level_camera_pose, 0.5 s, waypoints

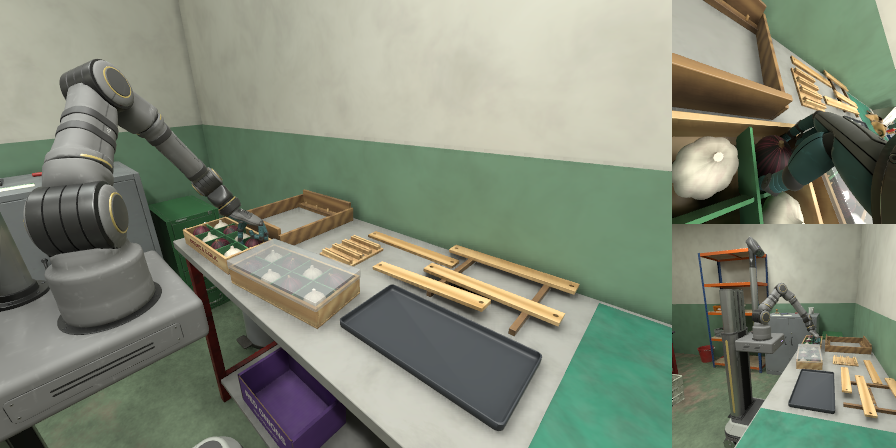R -259 402 843, -5 100 1, 100 5 -1, 39, tips 13 4 105, 12 73 106, 5 37 60. Base. Camera 1204, -2 38 92, 100 4 0
R435601461495600501600505499039t500500500i500500500m500500500 B500500500

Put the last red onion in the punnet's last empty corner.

R435596461495600501600505499038m500500501
